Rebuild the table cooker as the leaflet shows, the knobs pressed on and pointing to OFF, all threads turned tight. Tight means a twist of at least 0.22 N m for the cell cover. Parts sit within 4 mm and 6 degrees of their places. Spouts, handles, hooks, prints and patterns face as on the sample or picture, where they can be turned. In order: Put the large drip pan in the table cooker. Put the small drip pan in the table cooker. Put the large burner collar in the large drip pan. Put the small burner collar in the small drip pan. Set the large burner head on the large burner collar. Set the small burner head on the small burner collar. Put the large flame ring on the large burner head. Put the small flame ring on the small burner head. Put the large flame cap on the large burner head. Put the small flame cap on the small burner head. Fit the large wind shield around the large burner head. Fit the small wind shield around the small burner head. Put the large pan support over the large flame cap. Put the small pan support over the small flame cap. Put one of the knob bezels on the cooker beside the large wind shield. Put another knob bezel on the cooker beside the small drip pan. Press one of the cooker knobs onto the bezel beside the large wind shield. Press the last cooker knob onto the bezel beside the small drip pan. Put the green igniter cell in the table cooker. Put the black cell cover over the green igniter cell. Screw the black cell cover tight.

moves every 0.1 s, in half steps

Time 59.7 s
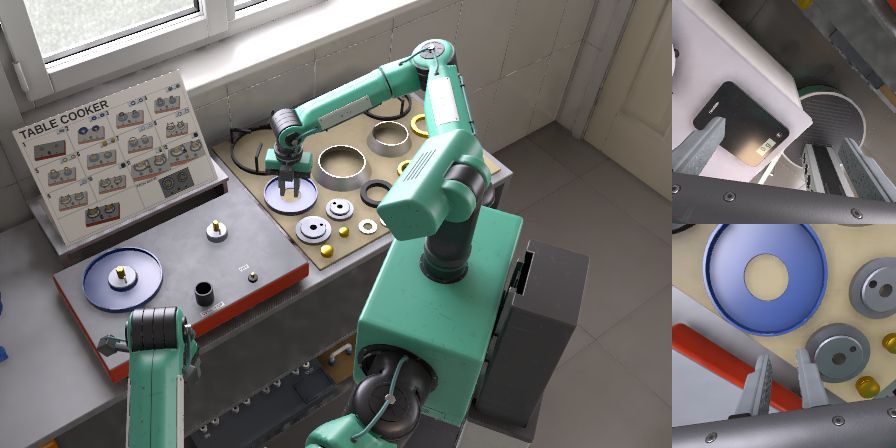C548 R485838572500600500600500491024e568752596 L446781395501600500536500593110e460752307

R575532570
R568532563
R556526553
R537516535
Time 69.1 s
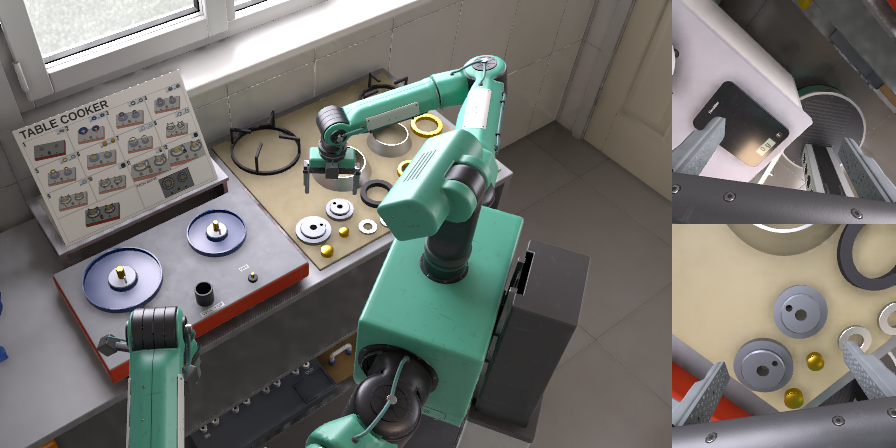C548 R512834572500600499600500502110e598759593 L446782395501600500536500593110e461751307

R593520555502496500500
R593522553502496500500
R591522554500496500500e590524455
R586526552500496500500e580522454
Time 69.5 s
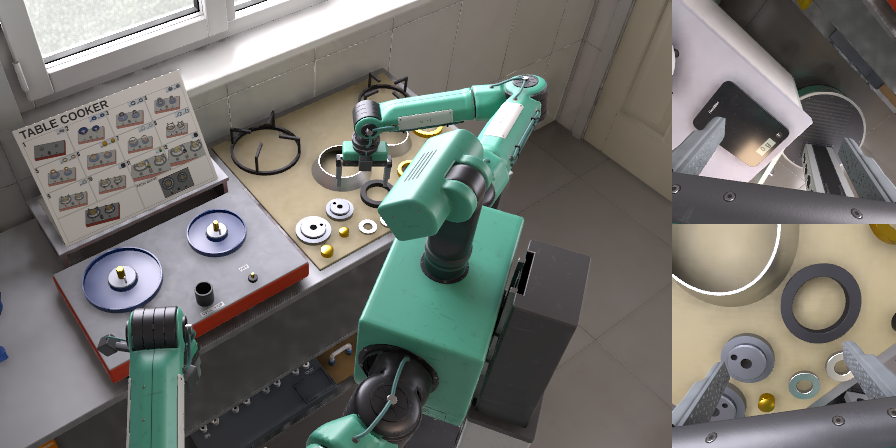C548 R532839585500600500600500505110e622765584 L446781395501600500536500593110e461751307

R571536542500496500500e555516464
R551542529502496498500
R527536516502496500500
R513524508
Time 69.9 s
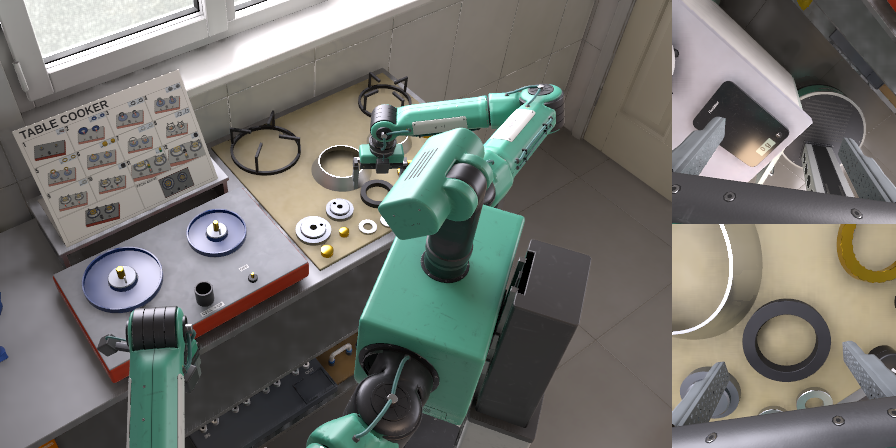C548 R541847591500600500600500508110e630767578 L446782395501600500536500593110e461751307

R507510503500498500500
hold
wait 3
R500498498
R497498496
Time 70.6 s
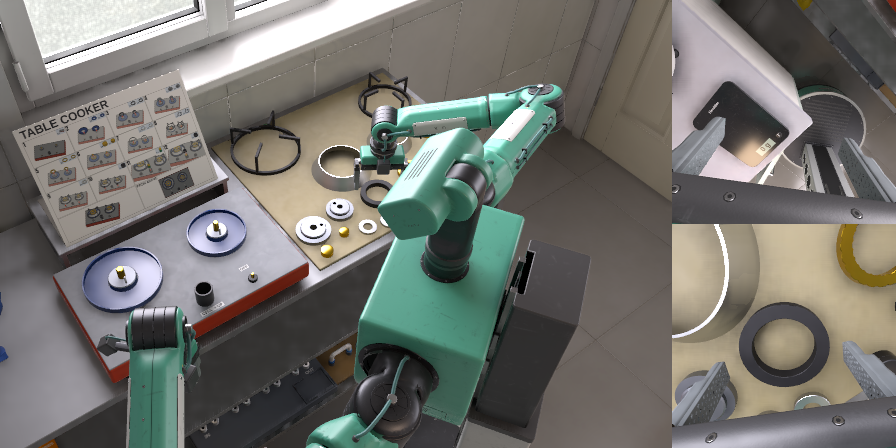C548 R542848591500600500600500509110e630767578 L446782395500600500536500593110e461751307

hold
hold
hold
R504510501
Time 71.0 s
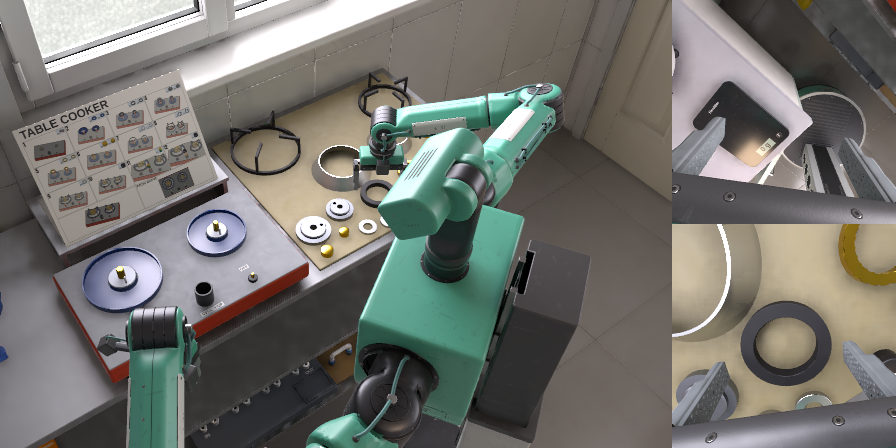C548 R541848591500600500600500509110e630767578 L446782395500600500536500593110e461751307

R505522503502500500500
R504526501
R502526500
R500520498
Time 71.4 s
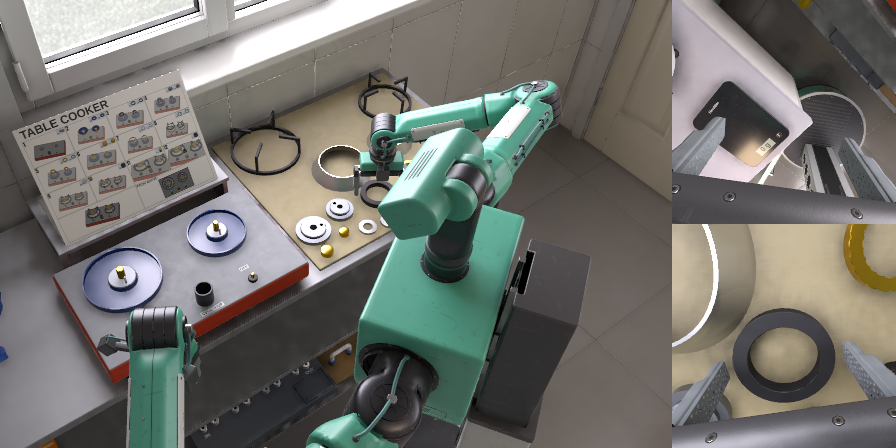C548 R542855591500600501600499509110e628766580 L446782395500600500536500593110e461751307

R500514498
hold
hold
hold
R502498500500502500460
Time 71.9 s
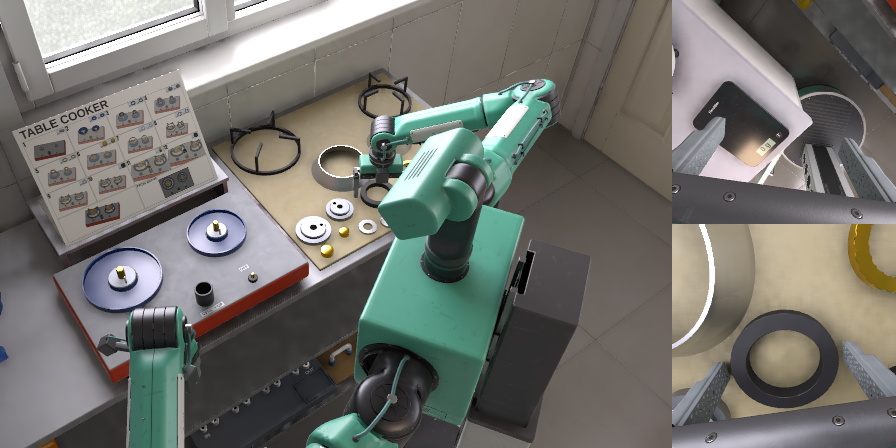C548 R542856591500600501600500509110e627765580 L446781395500600500536500593110e461751307

R502498500500502500460
R502498498500500500460
R502498498500500500490
R502498498500500500490
R502498498500500500490
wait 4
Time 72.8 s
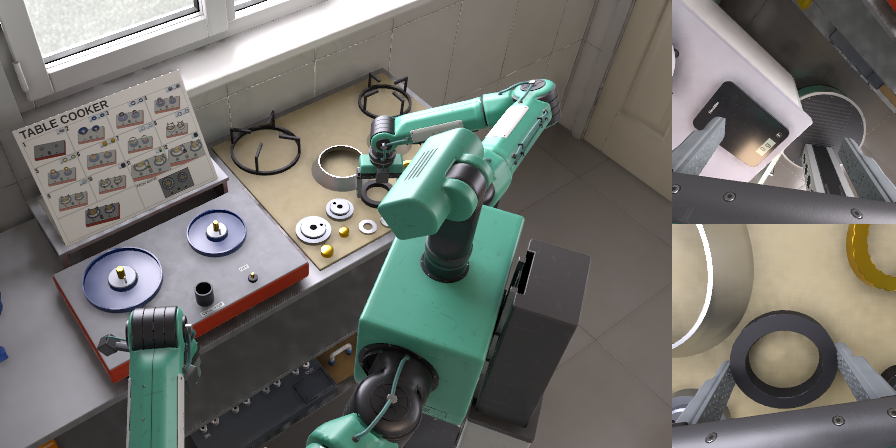C548 R542856591501600501600499508094e627765580 L446782395500600500536500593110e461751307

R500480498e507510495
R500458498
R495436493
R486424486
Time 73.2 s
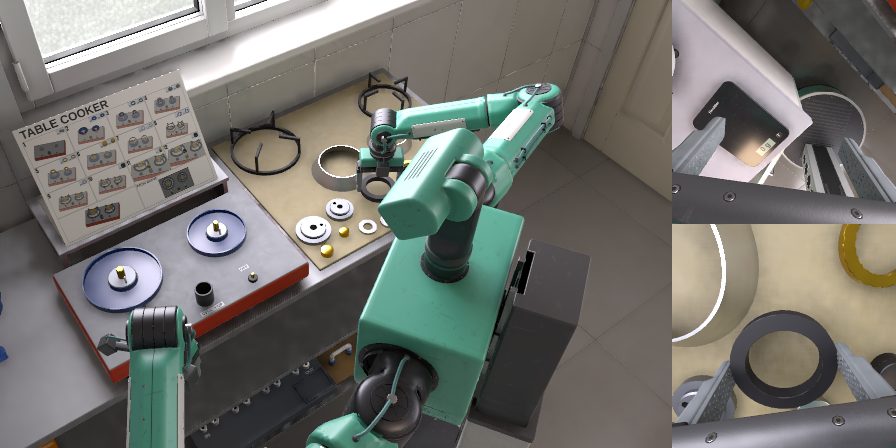C548 R541848591500600501600499508094e630767578 L446781395500600500536500593110e461751307

R464434475
R440450464
R423464455
R414474448
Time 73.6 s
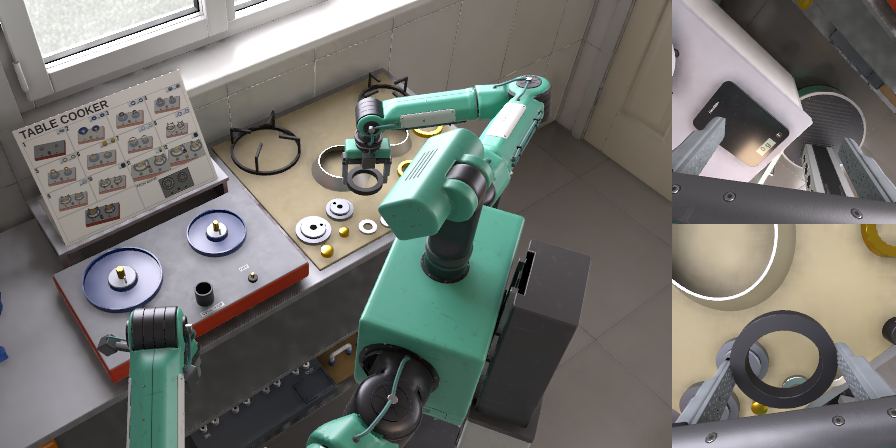C548 R529837584501600501600499508094e621764584 L446782395500600500536500593110e460751307

R409476446
R409476446
R411476446
R411476444
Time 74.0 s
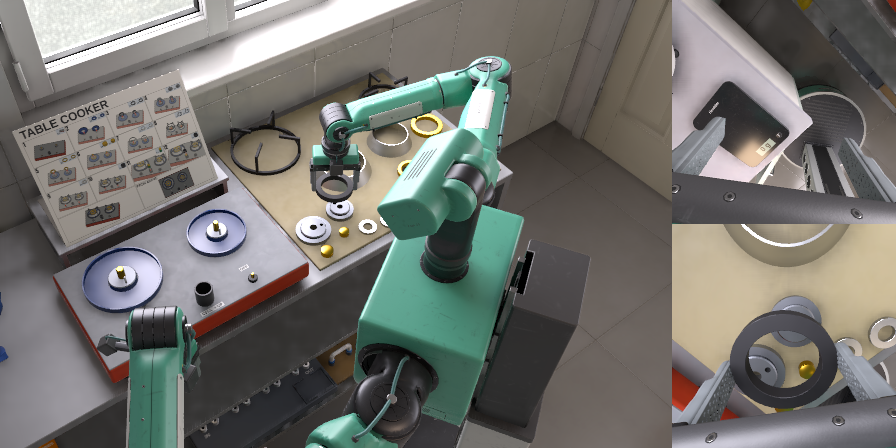C548 R509832572501600501600499508094e598759593 L446782395500600500536500593110e461751307

R411476446e383466519 Le500500500
R411476446
R407474447
R411476446
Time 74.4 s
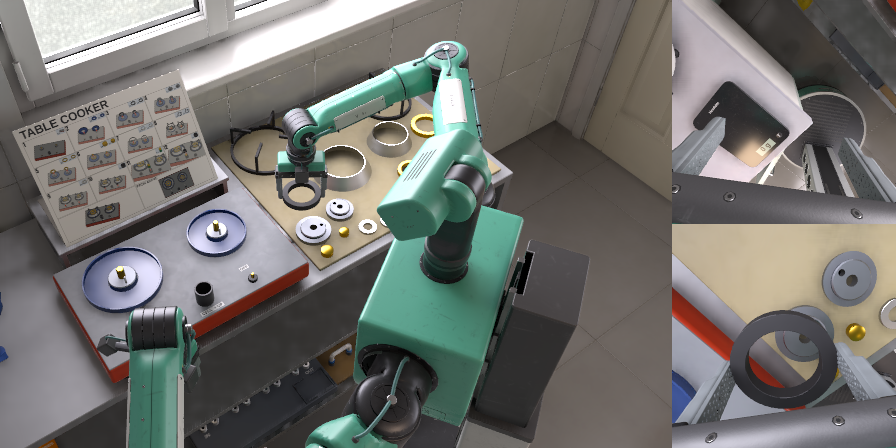C548 R488828560501600500600499508094e572752596 L446782395500600500536500593110e461751307

R412476448
R409476446
R409480446500500500490
R411482446500500500490e394480469
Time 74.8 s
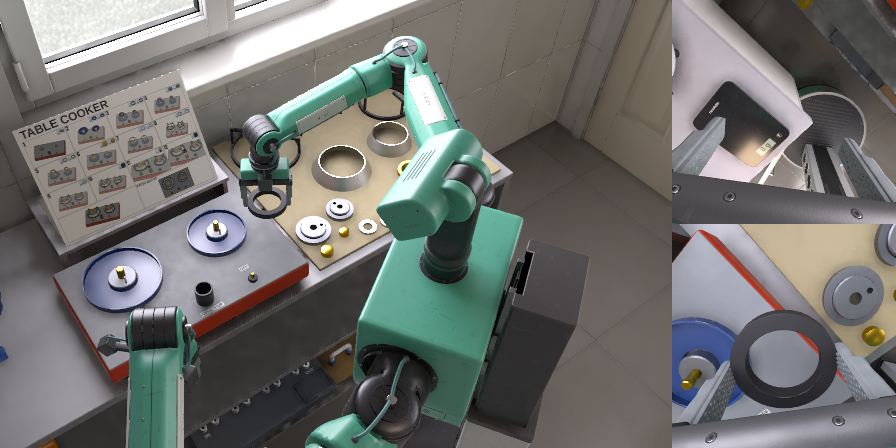C548 R468824548501600500600499508093e548748592 L446782395500600500536500593110e461751307

R409488446500500502490e398480462
R409492446e401490458
R409496446
R410498448
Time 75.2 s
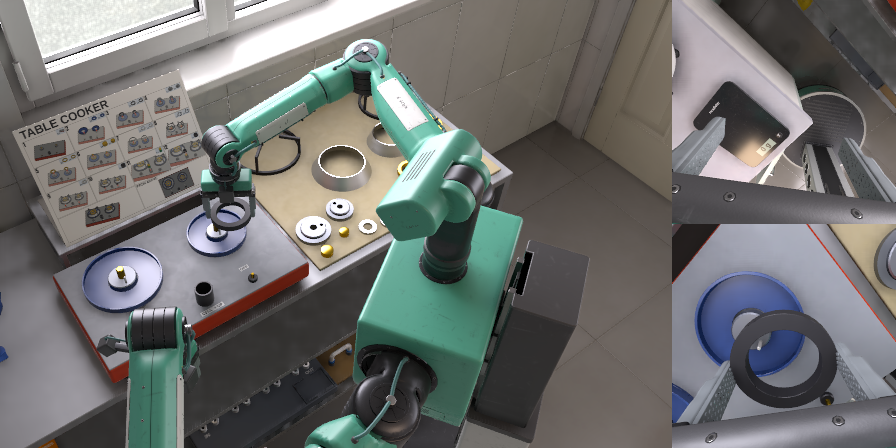C548 R447823535501600500600499508092e526745583 L446782395500600500536500593110e461751307

R409498446
R407496445
R407496447
R407496447
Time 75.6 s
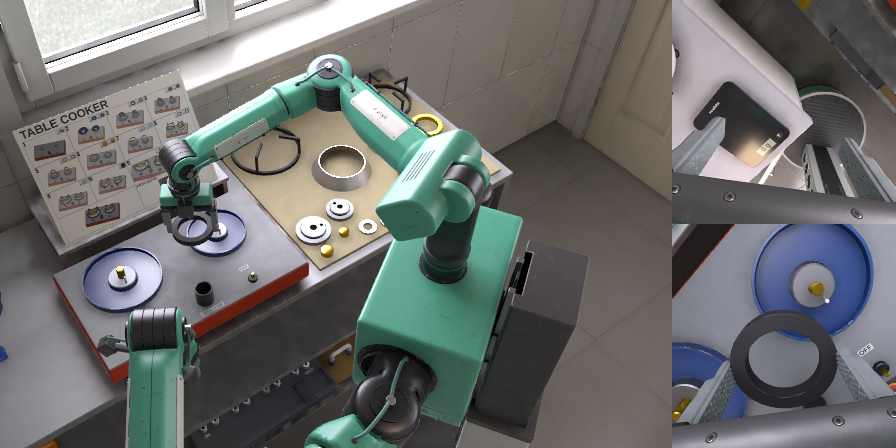C548 R426823523501600500600499508092e506747569 L445782395500600500536500593110e461751307

R410498448
R410498448
R410496448e430516405
R410498450e432518395
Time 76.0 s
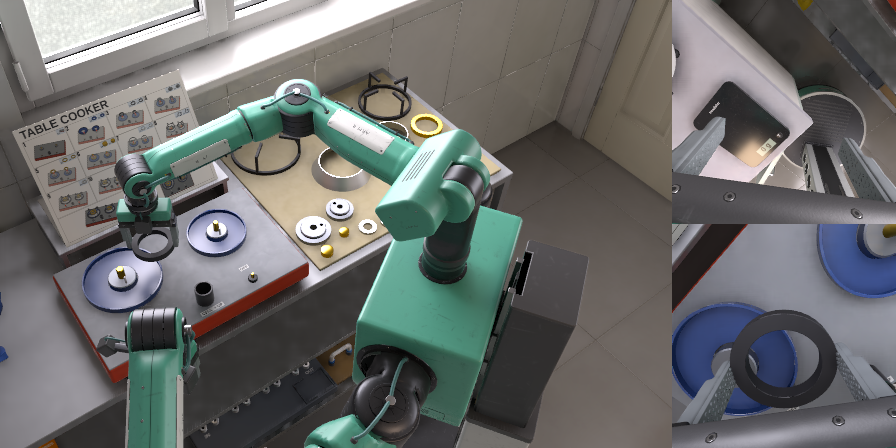C548 R406823511501600500600499508092e490750550 L445782395500600500536500593110e461751307

R419506457e440528395
R432520463e453534400
R456538476
R478550489
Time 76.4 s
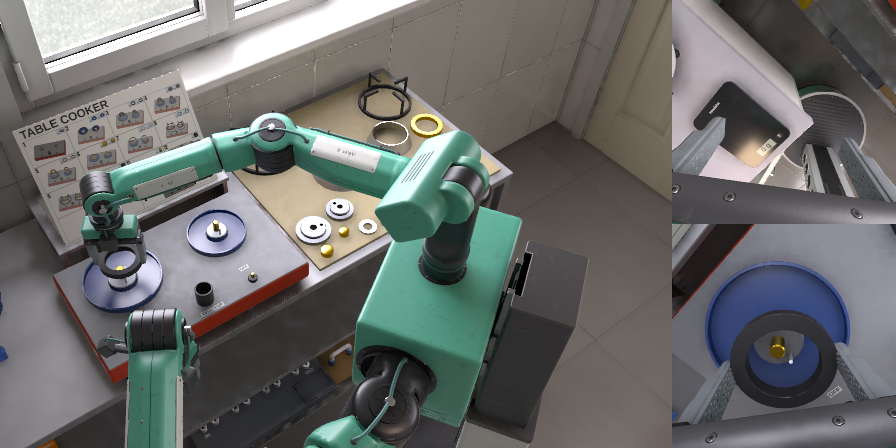C548 R391828501501600500600499508092e479757530 L445782395501600500536500593110e461751307

R492542499
R500528502
R502510502
R502502502
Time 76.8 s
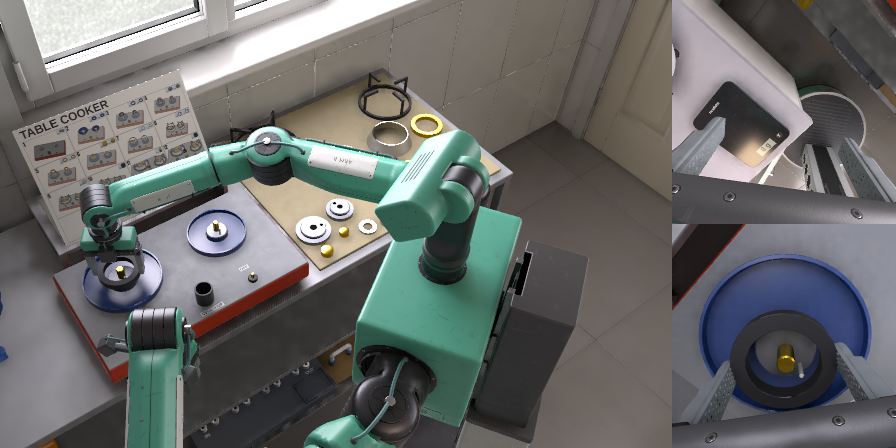C548 R389835501501600500600499508092e478761527 L445782395501600500536500593110e461751307

hold
hold
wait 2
R507496503
R508496503
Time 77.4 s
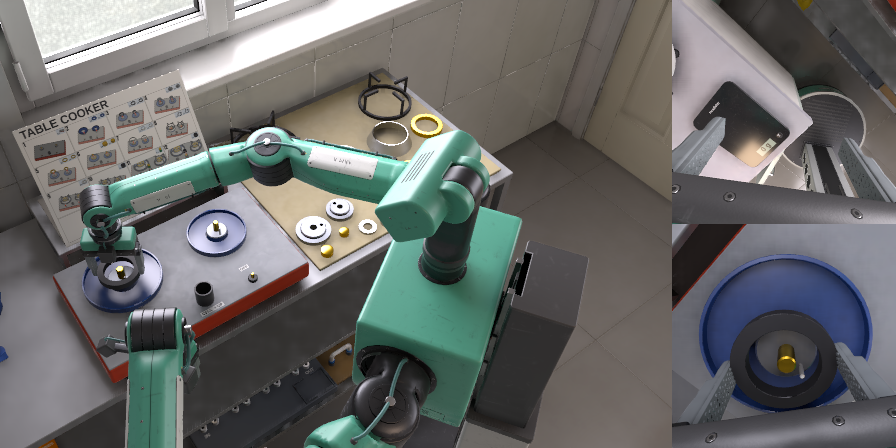C548 R389835501501600500600499508092e478761527 L445782395501600500536500593110e461751307

R507496503
hold
hold
hold
R504506501
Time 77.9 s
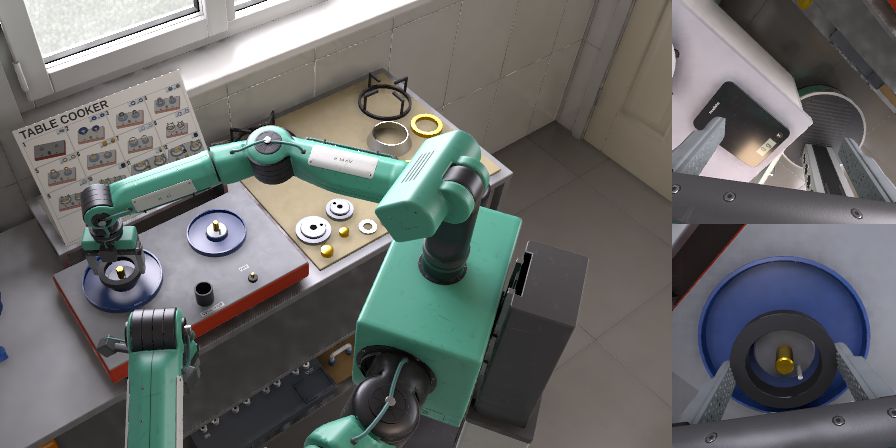C548 R390835501501600500600499508092e478761528 L445782395501600500536500593110e461751307

R506514499500500502500
R504522499
R504526501
R504524501
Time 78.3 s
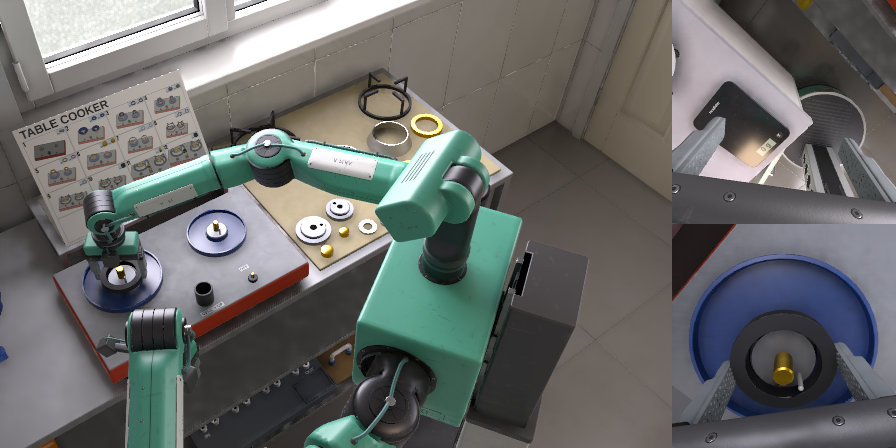C548 R390840501500600500600500508092e478764528 L445782395501600500536500593110e461751307

R502516502500500500515
hold
hold
hold
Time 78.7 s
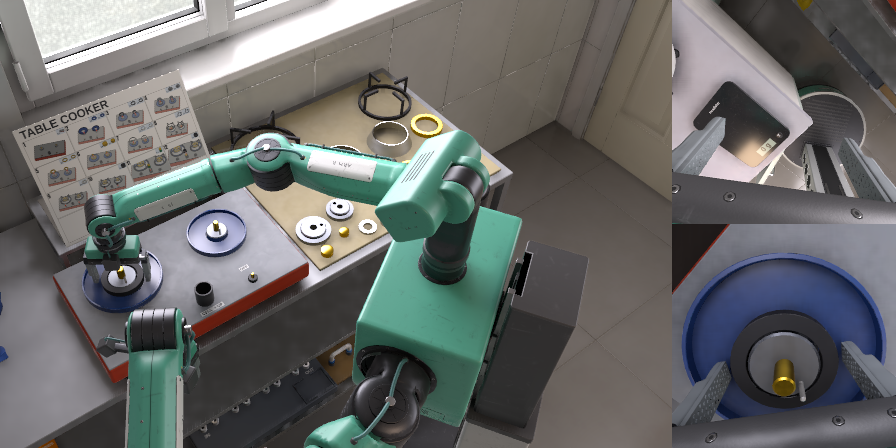C548 R390843501500600500600500508107e478765527 L445782395501600500536500593110e461751307

R504498501
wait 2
R504480499
R504458501
R509434505
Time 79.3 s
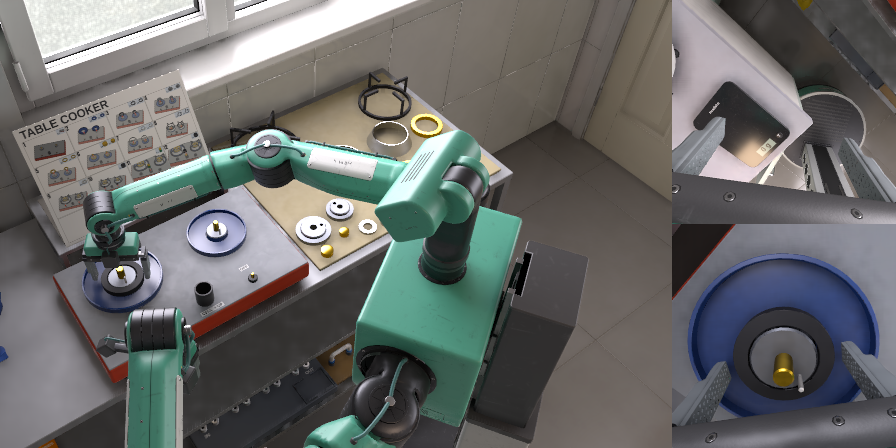C548 R390840501500600500600500508107e478763528 L445782395501600500536500593110e461751307

R518422510500502500485
R533434521
R549458533500502500500
R570480549500504500500
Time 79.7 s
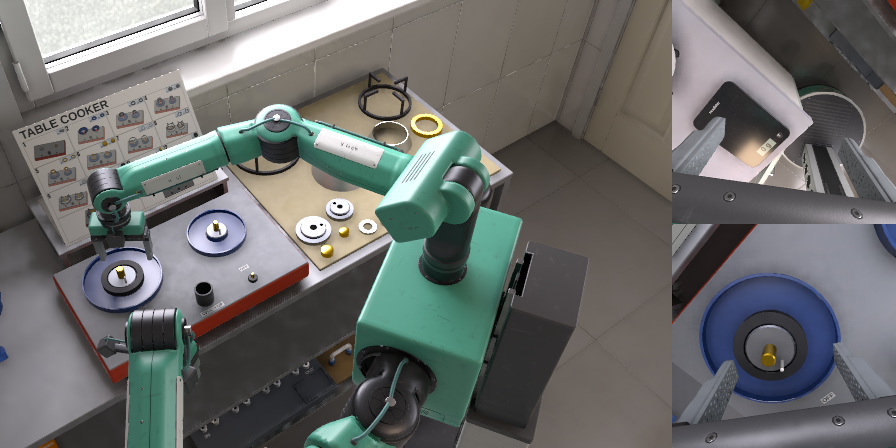C548 R396825506500600501600500506092e483753539 L445782395501600500536500593110e461751307

R585492558500506498500
R592496563498506498500
R594498561498506500500
R594500561500508500500
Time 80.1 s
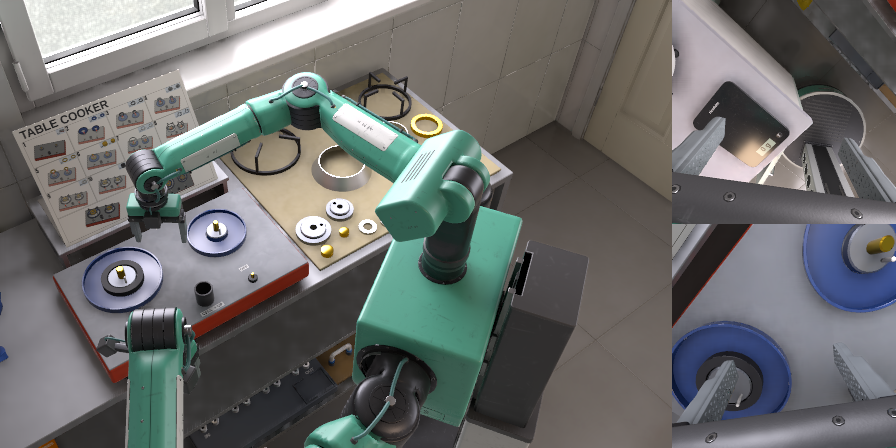C548 R415824519499600500600501502092e498749561 L445782395501600500536500593110e461751307

R592500562500508498500e571484571
R590500562500506498500
R590500562500506498500
R594502563500506498500
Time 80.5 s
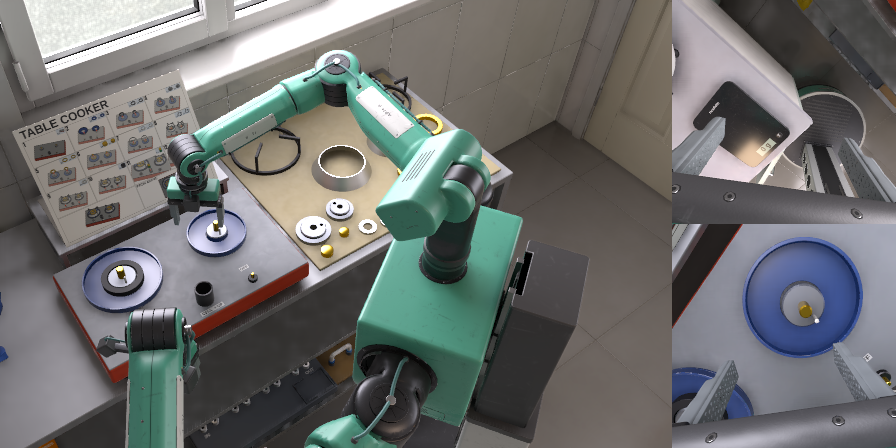C548 R434824532500600501600500497092e515746577 L445782395501600500536500593110e461751307

R592498562500506500500
R589498560500508498500
R589500560500508498500
R589502560500506498500e590504537
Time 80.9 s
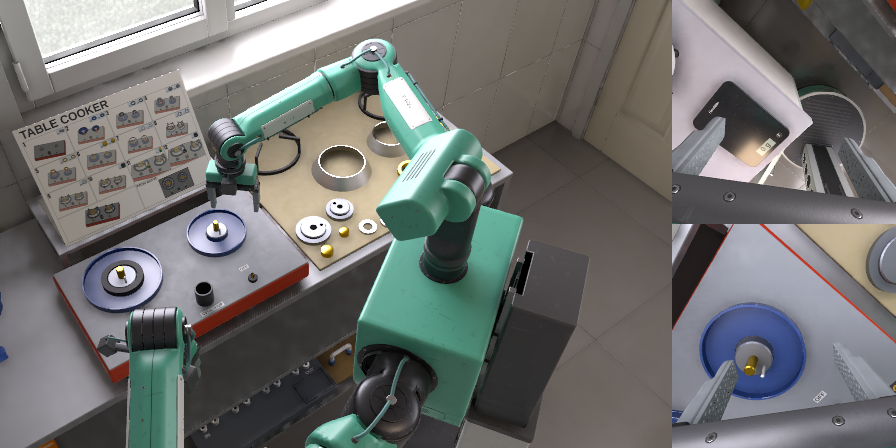C548 R454824546500600501600500491092e536747588 L446782395501600500536500593110e461751307

R589504560500506500500e596502533
R589506558500506500500
R589510558500506498500
R587512560500506498500
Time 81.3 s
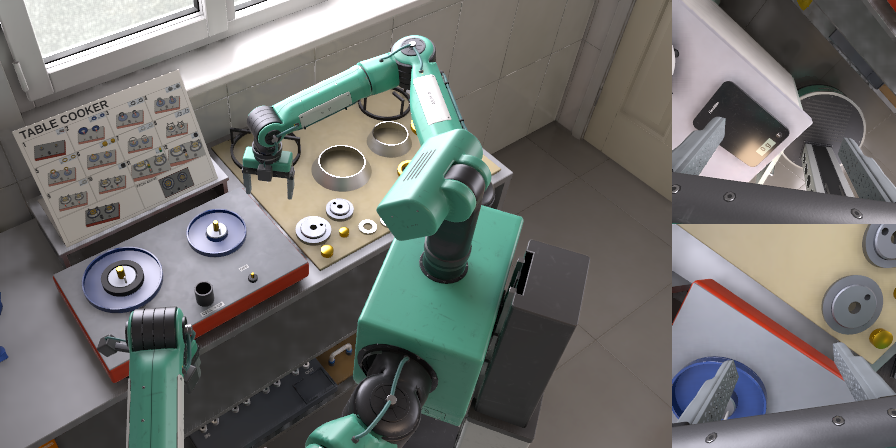C548 R471825558500600501599500487092e558749595 L446782395501600500536500593110e461751307

R587512558500508500500
R589512558500508500500
R589512558500506498500
R589512558500506498500
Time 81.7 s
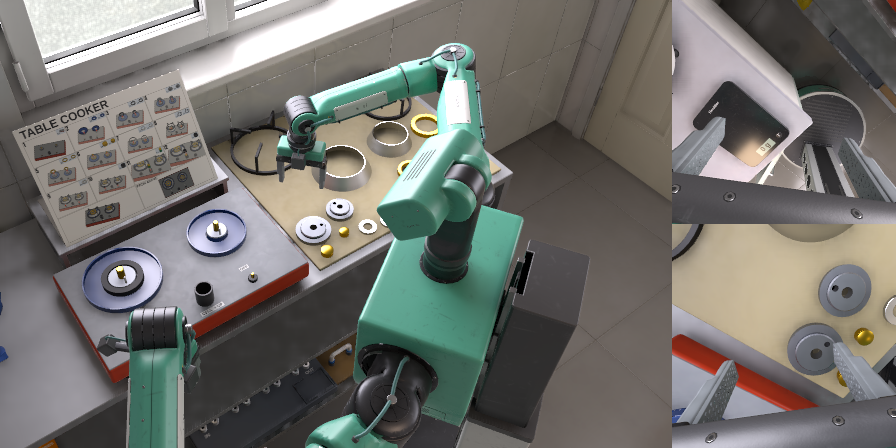C548 R493828573500600500598500482092e582755596 L446782395501600500536500593110e461751307

R587510558500506500500
R587510558500506500500
R587512558500506500500
R587512556500506500500
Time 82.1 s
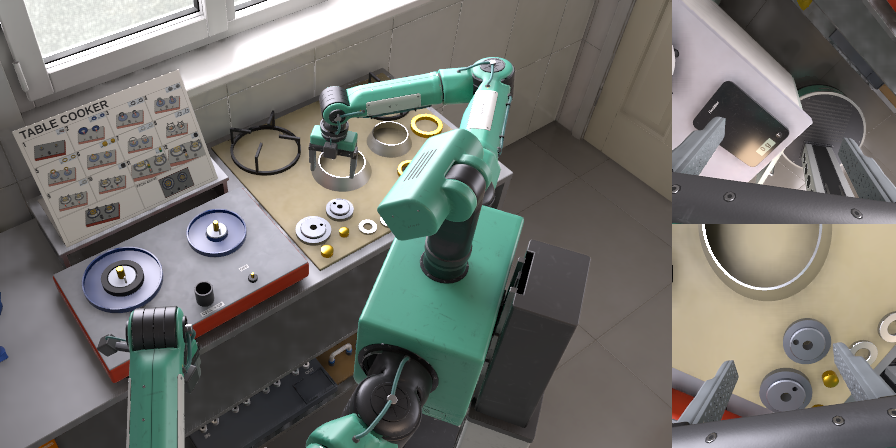C548 R512831587500600500597500477092e605761591 L446781395501600500536500593110e461751307

R587512558502508500500e582524466
R587512558502508500500e575530463
R585510556500506500500
R587510558500506500500
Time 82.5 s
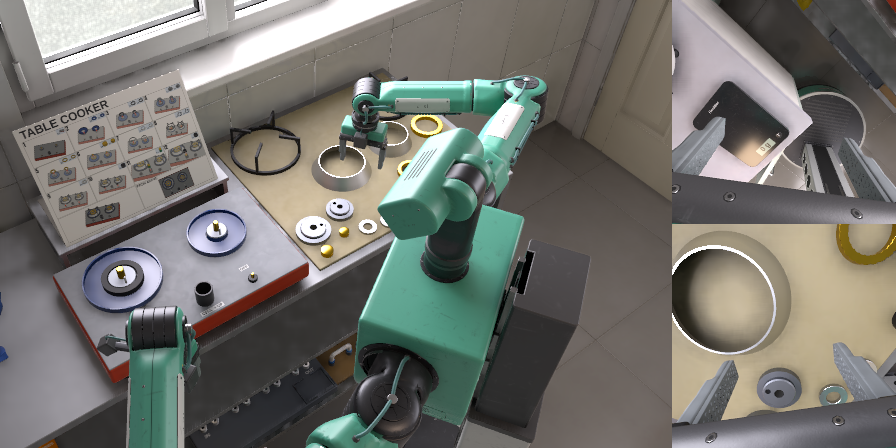C548 R529833598500600501596500472092e623767583 L446781395501600500536500593110e461750307

R587512558500506498500
R587512558500506498500e551514464
R587510558500506500500e544518465
R589510558502508500500e540518466
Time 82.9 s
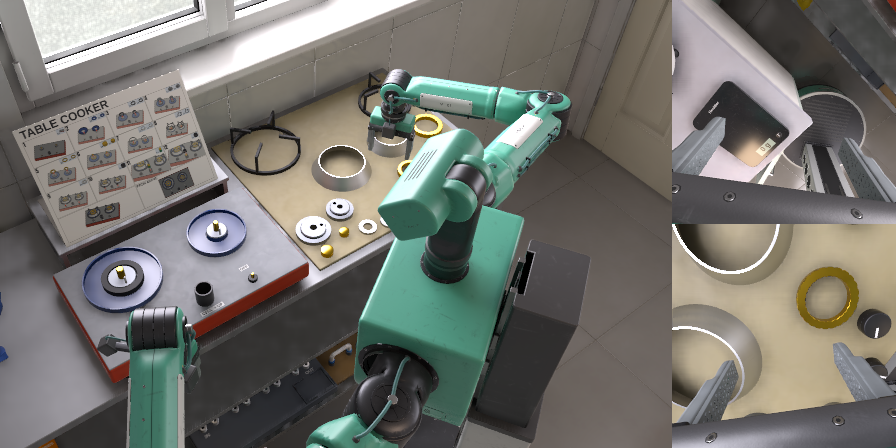C548 R551836614501600500595499467092e635770574 L446782395501600500536500593110e461751307

R587510558502508500500e536510469
R589512558500506500500e529506474
R589512560500506500500e525506476
R587514558502506500500e519504481
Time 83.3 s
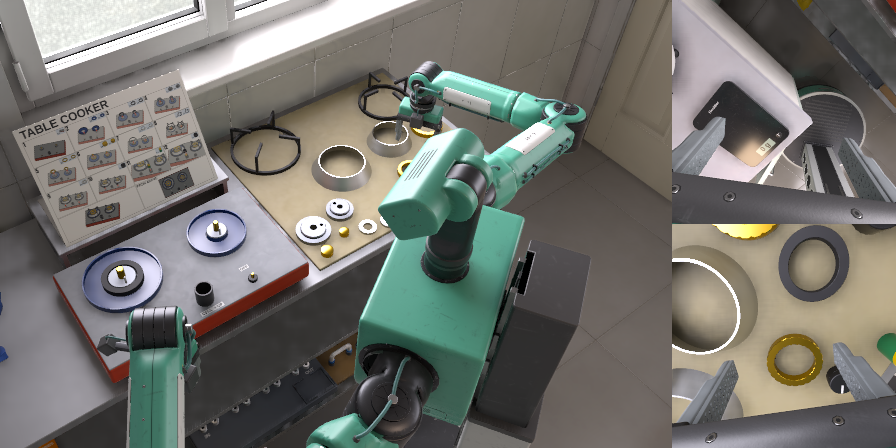C548 R570839627500600500593500462092e642772568 L446782395500600500536500593110e461751307

R580518553502506500500e512502488
R563526541502506500500e503506495
R543534530500506500500
R523532517
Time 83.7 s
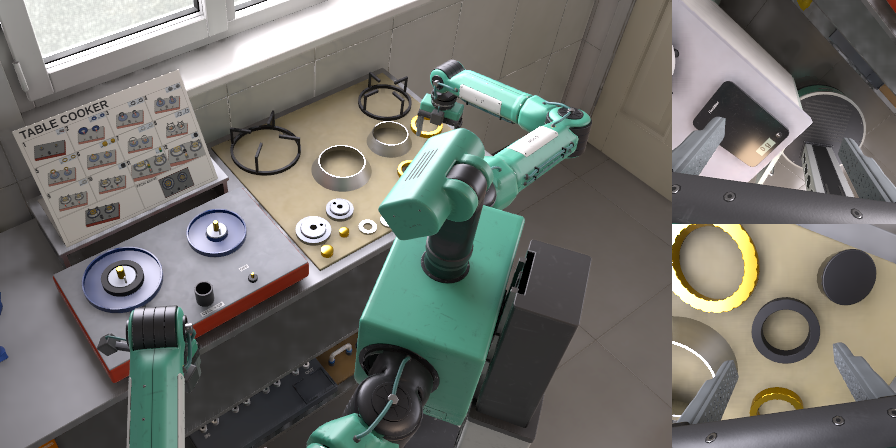C548 R585845637500600500591500458092e643773566 L446781395500600500536500593110e461751307

R511522506502502500500
R506508501
R504502497
hold
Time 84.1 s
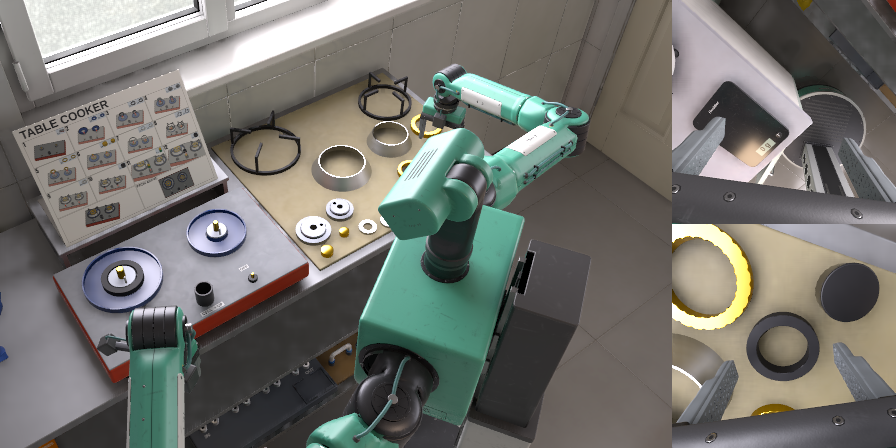C548 R586848638500600501591500458092e643773566 L446781395500600500536500593110e461751307

hold
hold
hold
R499496496
R497496496
